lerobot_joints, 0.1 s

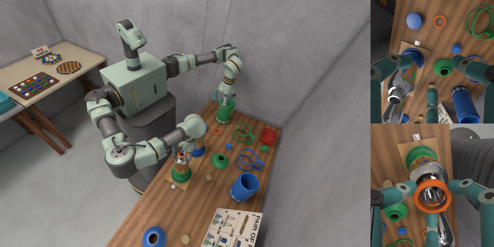R joints 99 19 -93 103 -110 113 72, 419 -45 283, -16 -7 -99, -90 43 12, 50, tips 0 -33 147, 29 16 147, -29 17 146. L joints 99 68 -78 124 -123 132 76, 370 329 344, 0 -1 -100, 42 91 -1, 61, tips 0 39 147, 34 -19 147, -34 -19 147. Torso joints 426. Base. Camera 698 -355 1025, -42 47 -78, 71 70 4
{"right_j1.pos": 99.0, "right_j2.pos": 18.5, "right_j3.pos": -93.3, "right_j4.pos": 102.8, "right_j5.pos": -110.4, "right_j6.pos": 112.9, "right_j7.pos": 71.9, "right_grip.pos": 35, "right_thumb_x.pos": 0.0, "right_thumb_y.pos": -32.7, "right_thumb_z.pos": 146.5, "right_index_x.pos": 28.8, "right_index_y.pos": 16.1, "right_index_z.pos": 146.7, "right_middle_x.pos": -29.3, "right_middle_y.pos": 16.6, "right_middle_z.pos": 146.3, "left_j1.pos": 99.2, "left_j2.pos": 67.5, "left_j3.pos": -77.9, "left_j4.pos": 124.4, "left_j5.pos": -123.2, "left_j6.pos": 131.9, "left_j7.pos": 76.1, "left_grip.pos": 43, "left_thumb_x.pos": 0.0, "left_thumb_y.pos": 38.5, "left_thumb_z.pos": 146.8, "left_index_x.pos": 33.7, "left_index_y.pos": -19.3, "left_index_z.pos": 146.6, "left_middle_x.pos": -33.6, "left_middle_y.pos": -19.2, "left_middle_z.pos": 146.6, "t1.pos": 426.3, "forward.pos": 0.0, "left.pos": 0.0, "turn_left.pos": 0.0}

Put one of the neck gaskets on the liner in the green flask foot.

{"right_j1.pos": 99.3, "right_j2.pos": 20.3, "right_j3.pos": -91.8, "right_j4.pos": 108.6, "right_j5.pos": -113.4, "right_j6.pos": 110.3, "right_j7.pos": 76.3, "right_grip.pos": 33, "right_thumb_x.pos": 0.0, "right_thumb_y.pos": -32.1, "right_thumb_z.pos": 146.0, "right_index_x.pos": 26.9, "right_index_y.pos": 15.3, "right_index_z.pos": 146.7, "right_middle_x.pos": -28.4, "right_middle_y.pos": 15.9, "right_middle_z.pos": 145.9, "left_j1.pos": 99.2, "left_j2.pos": 67.5, "left_j3.pos": -77.9, "left_j4.pos": 124.4, "left_j5.pos": -123.2, "left_j6.pos": 131.9, "left_j7.pos": 76.1, "left_grip.pos": 43, "left_thumb_x.pos": 0.0, "left_thumb_y.pos": 38.6, "left_thumb_z.pos": 146.8, "left_index_x.pos": 33.8, "left_index_y.pos": -19.5, "left_index_z.pos": 146.5, "left_middle_x.pos": -33.6, "left_middle_y.pos": -19.3, "left_middle_z.pos": 146.5, "t1.pos": 426.3, "forward.pos": -0.1, "left.pos": 0.0, "turn_left.pos": 0.0}
